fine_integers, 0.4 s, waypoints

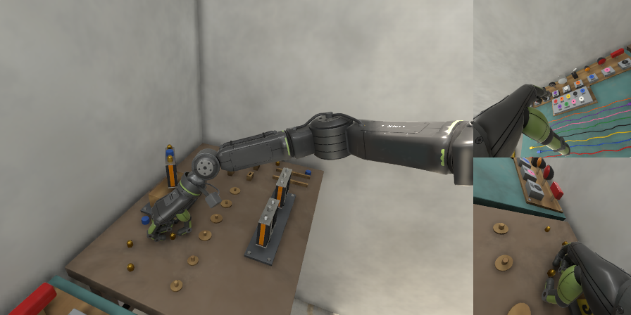R 620 -328 -1, 1 0 -100, 85 52 1, 15, tips 17 25 106, 17 67 107, 6 43 73, -10 40 66, -21 39 59. L 512 320 382, 0 0 -100, -100 0 0, 96, tips 15 12 123, 21 -106 124, 4 -106 125, -13 -107 122, -28 -104 102. Base. Camera 401 137 547, 11 -85 -52, -99 -14 3
61962,-32779,-89,15313,27382,55,1533,1676,2478,10590,1732,6681,10723,606,4341,7339,-986,4004,6588,-2105,3877,5894,51173,32025,38193,22201,-22194,-6,9600,1505,1197,12309,2111,-10565,12424,399,-10619,12530,-1255,-10691,12154,-2814,-10436,10222,0,0,0

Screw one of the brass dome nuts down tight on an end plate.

61948,-32812,-100,15322,27376,46,807,1701,3007,10673,1754,6172,10828,631,4344,7435,-987,4026,6653,-2142,3884,5942,51158,32031,38199,22208,-22200,-10,9600,1502,1196,12309,2112,-10565,12424,399,-10618,12530,-1256,-10691,12154,-2816,-10435,10223,2,9,2
